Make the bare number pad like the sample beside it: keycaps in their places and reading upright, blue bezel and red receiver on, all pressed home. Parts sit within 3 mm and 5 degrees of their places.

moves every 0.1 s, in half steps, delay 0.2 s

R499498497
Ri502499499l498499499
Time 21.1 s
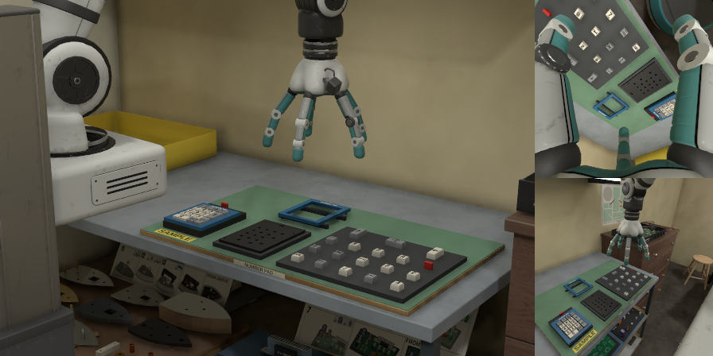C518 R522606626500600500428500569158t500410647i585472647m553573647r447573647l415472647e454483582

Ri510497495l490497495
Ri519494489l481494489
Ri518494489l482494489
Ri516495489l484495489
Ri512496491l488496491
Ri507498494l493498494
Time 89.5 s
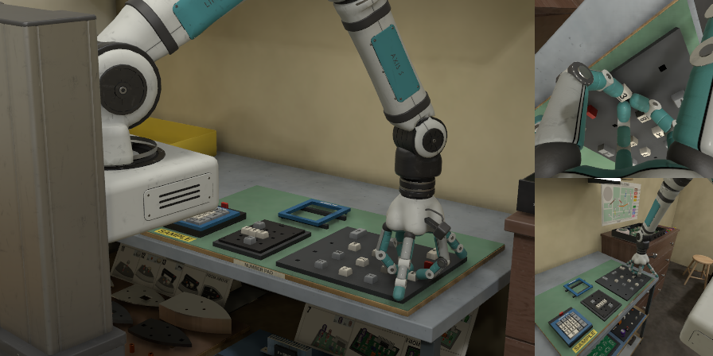C518 R562660604500600500421500562015t500485634i613463629m509512634r490513634l387463629e511513579

Rt500506494i494502505m496495494r503495495l506502505
Ri493502506l506502505
Ri494502505r504495496l506502505
Ri494502505l506502505
Ri494502505l506502504
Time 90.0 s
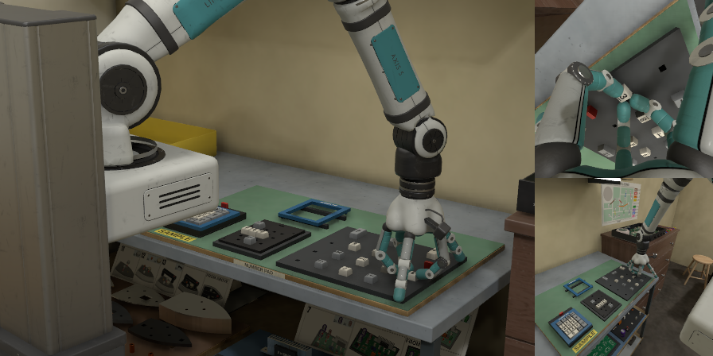C518 R562660604500600500421500562015t500485633i607465634m509513633r490513633l393465634e511513579

Ri494502504l506502504
Ri495502504l506502504
Ri497501502l506502504
R500496500i496501502l507502504
R498494499i499500500l507502504
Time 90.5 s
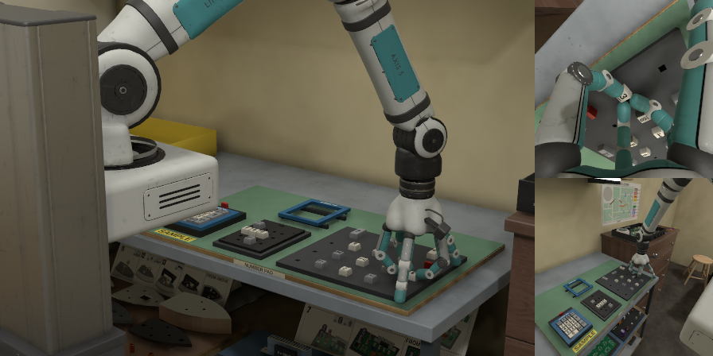C518 R562660604500600500421500562015t500485633i600468640m509513633r490513633l401468640e511513579

R498492499l507503504
R498488499
R498486499
R498482499
R492476503500510500500
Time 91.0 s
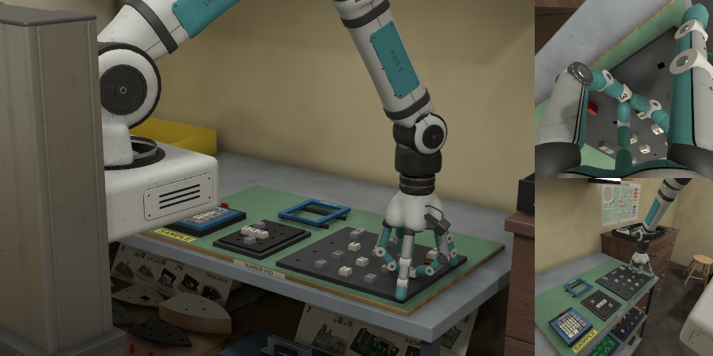C518 R562658604500600500421500562015t500485633i594470644m509513633r490513633l409471644e510512579

R483468510500524500500
R465472520500544500500
R451480529500562500500
R441488536500576500500
R437494541500584500500
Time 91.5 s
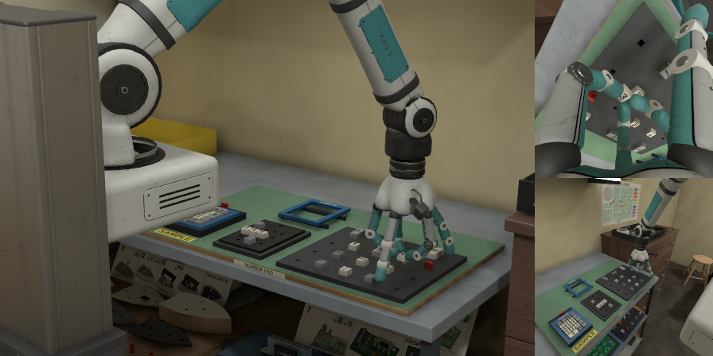C518 R557652607500600500439500579015t500485633i594469644m509513633r490513633l410471645e505507579

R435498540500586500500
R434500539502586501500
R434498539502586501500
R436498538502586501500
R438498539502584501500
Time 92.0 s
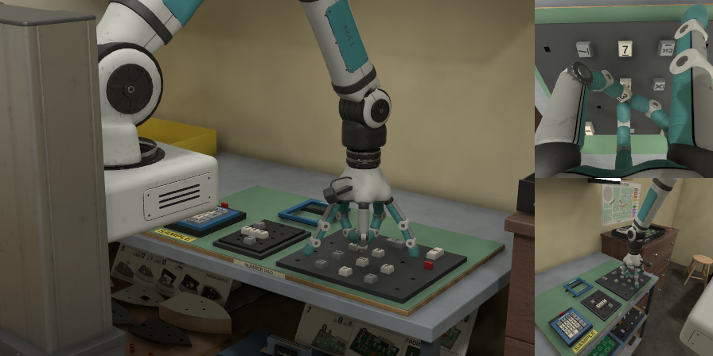C518 R540651619500600500514500599015t500485633i594469644m509513633r490513633l410471645e497503585

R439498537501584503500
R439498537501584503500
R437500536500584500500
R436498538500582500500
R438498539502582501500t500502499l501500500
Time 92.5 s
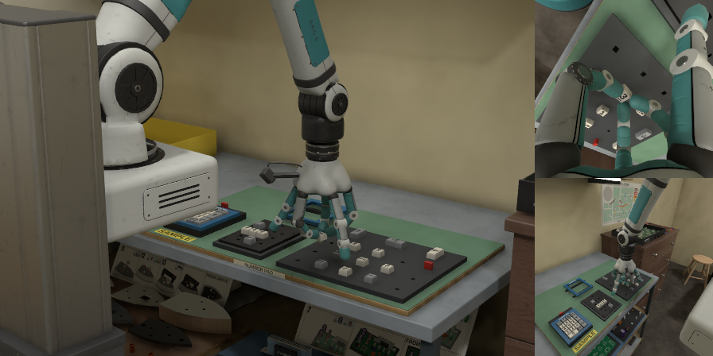C518 R522651630500600500581500558011t500487631i594469644m508511632r491512632l410471645e488500592

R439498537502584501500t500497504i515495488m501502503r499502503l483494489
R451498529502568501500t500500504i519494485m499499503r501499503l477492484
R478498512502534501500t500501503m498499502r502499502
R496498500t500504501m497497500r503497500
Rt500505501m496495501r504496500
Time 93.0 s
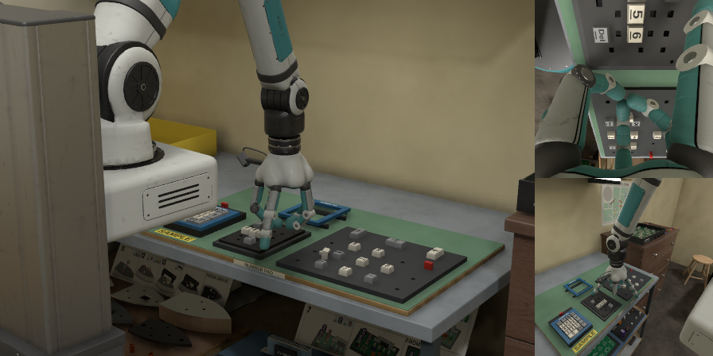C518 R507651639501600500600499493006t500489632i605466636m507509633r492509633l394465634e479500598

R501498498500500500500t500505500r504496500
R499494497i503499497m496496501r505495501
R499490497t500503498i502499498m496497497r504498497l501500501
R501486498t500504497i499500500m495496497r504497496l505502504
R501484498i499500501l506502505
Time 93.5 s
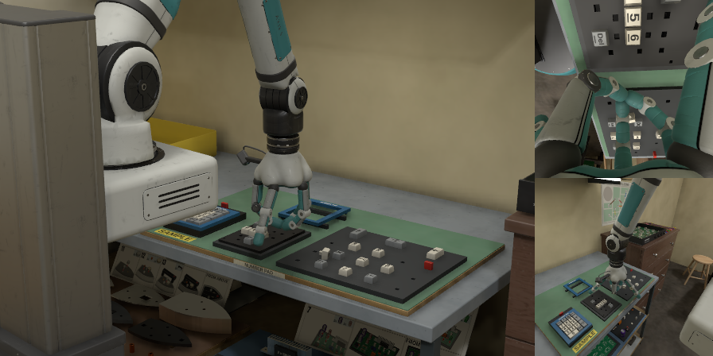C518 R507651639500600500600500492000t500494634i610464632m506505636r494506636l387463629e479499598

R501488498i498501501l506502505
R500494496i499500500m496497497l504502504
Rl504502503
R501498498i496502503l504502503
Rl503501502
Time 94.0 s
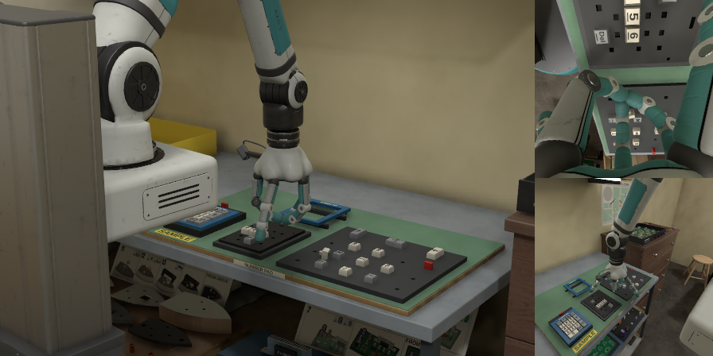C518 R507648639500600500600500492000t500494634i606465634m506505636r493506635l394466635e478498596

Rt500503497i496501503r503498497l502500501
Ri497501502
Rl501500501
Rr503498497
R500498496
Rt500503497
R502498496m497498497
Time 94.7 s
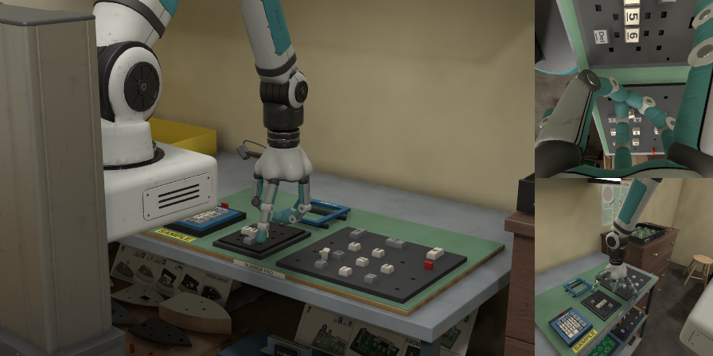C518 R507648639500600500600500492000t500494634i602467638m506505636r493506634l398467638e478498596

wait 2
Rt500501499m497499499r502499499
Rt500490506i502499499m504508505r495508505l498499498
Rt500461517i506498496m517527515r477533517l494498495
Rt500434516i508497494m540557514r461556515l490497492
Rt500430507i509497493m538553509r463553509l491497493
Rt500458499r473538497l494498495
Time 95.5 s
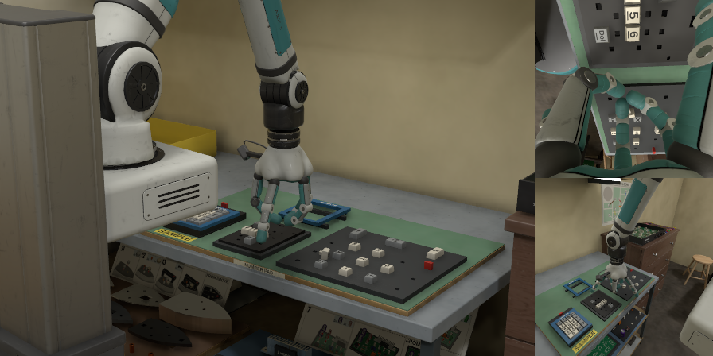C518 R507648639500600500600500492019t500482641i604466637m510512641r488514641l397466637e478498596

Rt500476495m517523494r486521494
Rm509513495r493510496
Rr497505498l499500499
Rt500499499m502503498
Rt500507500m499499500r502499500
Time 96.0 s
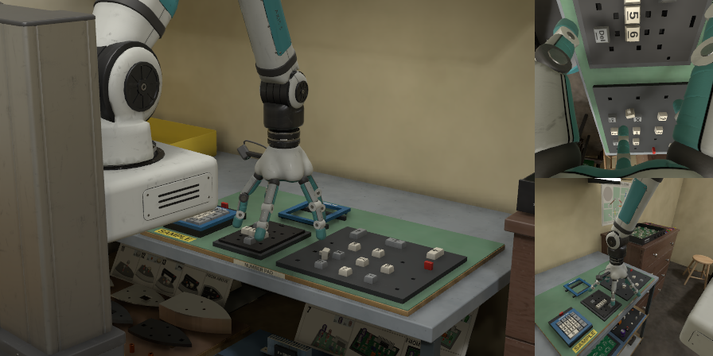C518 R507648639500600500600500492158t500411647i612464630m551570648r448571647l389464631e478498596

R502498496500496500500t500511500m497495500r504496500
R502496496500490500500t500513500m495493500r505493500
R502496496502482501500t500509499m494492499r506492499
R504496495502476501500t500506499m494492499r506492499
R505496493500468500500t500504500m494492500r506492500
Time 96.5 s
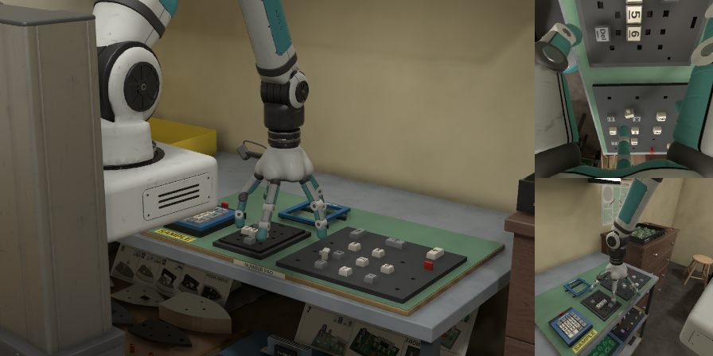C518 R508648639500600500600500495149t500421647i612463630m550568647r451568647l389464631e478498596

R508498492500462500500t500504500m494491500r506491500
R508498492500456500500t500505500m493491500r507491500
R508498492500450500500t500506500m493491500r507490500
R510498491500446500500t500507500m493491500r507491500
R510498491500444500500t500507500m493491500r507491500
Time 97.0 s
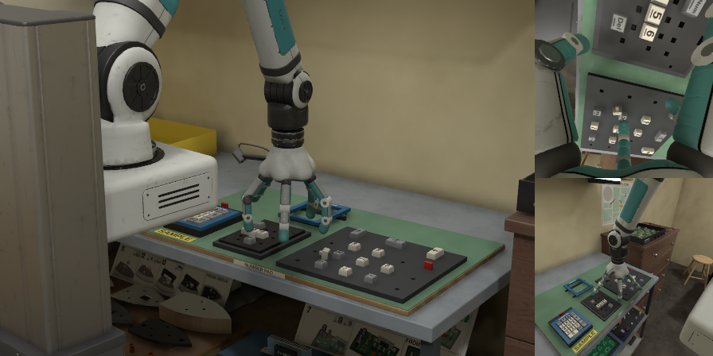C518 R509648638500600500596500528122t500429647i612463630m540555647r460555647l389464631e479497595

R510498491500442500500t500507500m493490500r507490500
R510498491500440500500t500508500m493490500r507490500
R511500489500440500500t500508500m493490500r507490500
R511500489501440498500t500508500m493490500r507490500
R510498491501440498500t500509500m493490500r507490500
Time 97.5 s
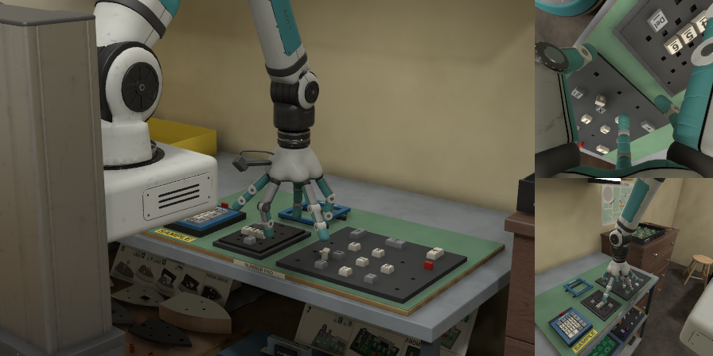C518 R512648636500600500568500574092t500440647i612463630m530542647r470541647l389464631e480497594

R508498490500440500500t500510500m493490500r507490500
R508498490500440500500t500511500m493490500r507490500
R510498491500442500500t500512500m493490500r507490500
R510498491500442500500t500512500m493490500r507490500
R510498491500440500500t500511500m495494500r503495500
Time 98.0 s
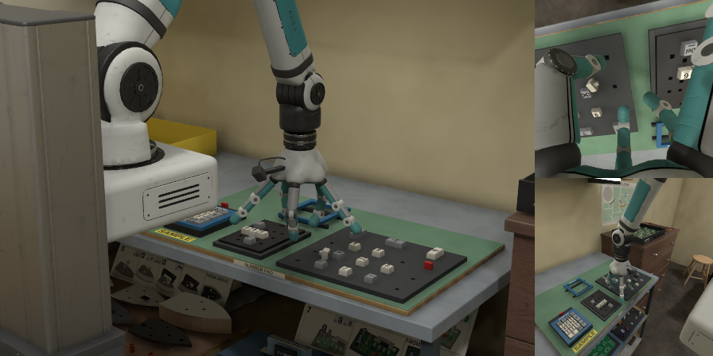C518 R515648634500600500516500599059t500454647i612463630m520527647r480527647l389464631e482498593

R511498489500440500500t500511500m496495500r504495500
R511498489500440500500t500511500m497497500
R510498491500442500500t500511500
R510498491500442500500t500502499i499500500m497496498r503496498l499499499
R508500490501444498500t500504497i497501503m496494497r504494497l501500501
